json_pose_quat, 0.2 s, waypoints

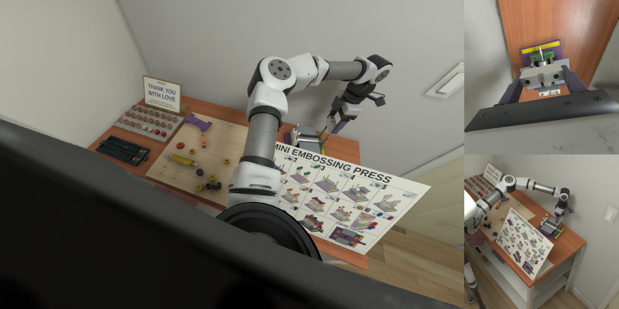R 835 -186 168, 0 1 -100, -97 -26 0, 75. Base. Head 22 56. Camera 236 27 641, 52 21 -83, 37 -93 0
{"arm": {"position": [0.835, -0.186, 0.168], "rotation": [0.004, -0.792, 0.610, 0.002], "gripper": 0.075}, "base": [0.000, 0.000, 0.000], "head": [0.383, 0.978]}

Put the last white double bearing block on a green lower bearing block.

{"arm": {"position": [0.835, -0.186, 0.163], "rotation": [0.002, -0.789, 0.614, -0.002], "gripper": 0.065}, "base": [0.000, 0.000, -0.001]}
